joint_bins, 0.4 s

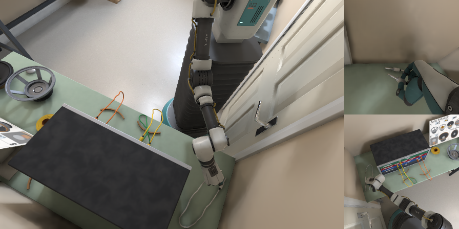R joints 30 1 66 23 -60 -21, 605 -166 839, 1 18 -98, 95 31 7, 1, tips 18 36 106, 18 58 108, 6 45 63, -10 43 56, -22 42 51. Torso joints 427. Base. Camera 661 -467 1632, -44 18 -88, 16 98 12

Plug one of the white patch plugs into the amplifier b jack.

88 142 217 117 117 186 0 128 129 128 128 126 128 128 128 128 128 128 128 128 128 128 128 128 128 128
